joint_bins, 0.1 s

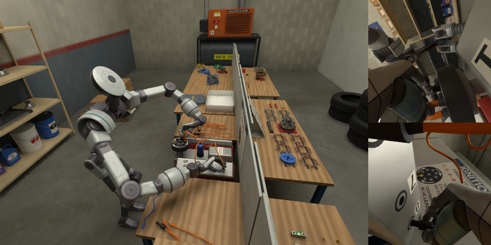R joints 77 38 -71 88 -36 -14 51, 918 -60 87, 88 5 -48, 22 84 49, 14, tips 21 40 153, 34 75 155, 9 73 154. L joints 114 55 -120 86 -4 95 -18, 582 204 164, -4 -98 -17, 98 0 -18, 4, tips 18 -47 152, 37 -69 155, 8 -73 157. Torso joints 458. Base. Camera 875 -1159 1148, -18 84 -52, 98 18 -4

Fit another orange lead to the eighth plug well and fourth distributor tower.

127 127 128 127 127 128 128 1 130 138 120 127 123 125 127 123 125 128 128 128 128 128 128 128 0 128 128 128 128 128 128 128 128 128 128 128 128 128
